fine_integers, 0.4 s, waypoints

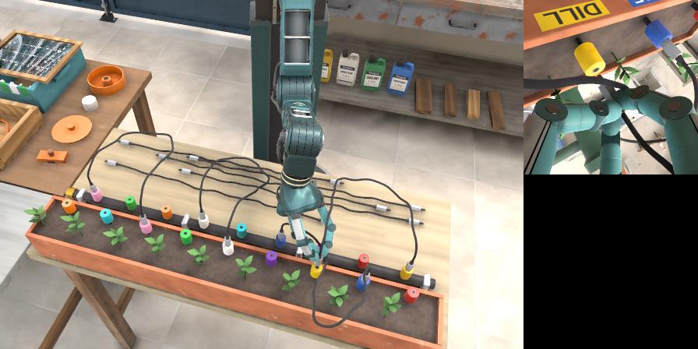R 660 32 175, 68 31 -66, 44 55 71, 0, tips 0 2 143, 10 6 151, -10 6 151. Base. Camera 1106 -78 982, -63 0 -78, 0 100 0
65976,3154,17540,9827,22460,8214,0,0,177,14312,998,576,15071,-990,572,15112,0,0,0

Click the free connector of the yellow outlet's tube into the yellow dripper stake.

65904,3193,16255,9822,22372,8364,5095,0,2318,12446,-3297,-1921,9861,3406,-1926,9801,0,0,4
